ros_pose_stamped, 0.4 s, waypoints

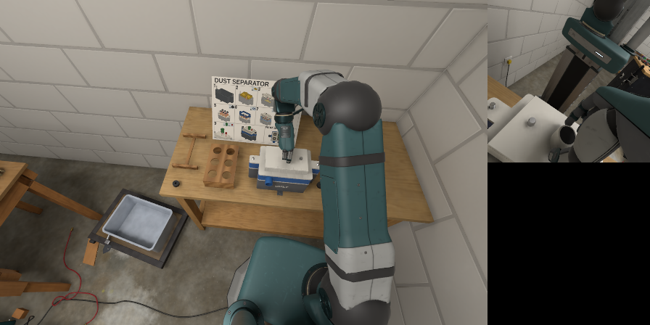R 468 190 187, 8 -18 -98, -97 -23 -4, 25, tips 16 19 124, 16 75 125, 7 44 74. Base. Head 21 58. Camera 4 197 826, 49 19 -85, 35 -94 0
pose: {position: {x: 0.4681, y: 0.1899, z: 0.1867}, orientation: {x: 0.779, y: -0.619, z: 0.086, w: 0.045}}
gripper: {position: 0.0248}
thumb: {thumb_x: 0.0156, thumb_y: 0.0195, thumb_z: 0.1240}
index: {index_x: 0.0155, index_y: 0.0747, index_z: 0.1250}
middle: {middle_x: 0.0066, middle_y: 0.0438, middle_z: 0.0738}
base: {forward: 0.0000, left: 0.0000, turn_left: 0.000}
head: {pan: 0.360, tilt: 1.017}

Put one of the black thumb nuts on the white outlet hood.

pose: {position: {x: 0.4683, y: 0.1903, z: 0.2146}, orientation: {x: 0.779, y: -0.619, z: 0.086, w: 0.045}}
thumb: {thumb_x: 0.0157, thumb_y: 0.0196, thumb_z: 0.1240}
index: {index_x: 0.0156, index_y: 0.0752, index_z: 0.1251}
middle: {middle_x: 0.0066, middle_y: 0.0438, middle_z: 0.0734}
